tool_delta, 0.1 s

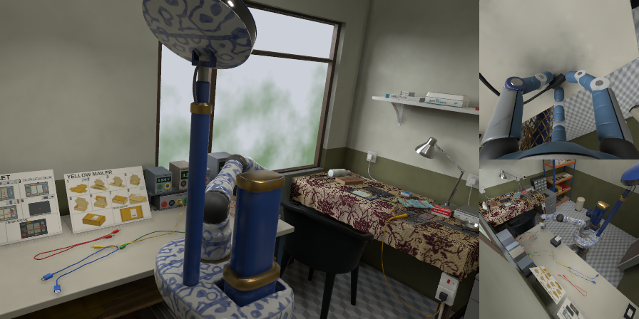R 231 798 1710, 6 100 4, 87 -3 -49, 24, tips 0 -20 146, 18 10 147, -17 10 147. Base. Camera 818, 2 26 97, 100 -9 0

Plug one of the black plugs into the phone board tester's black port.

R500500504500500500501t500500500i500500500m500500500 B500500500
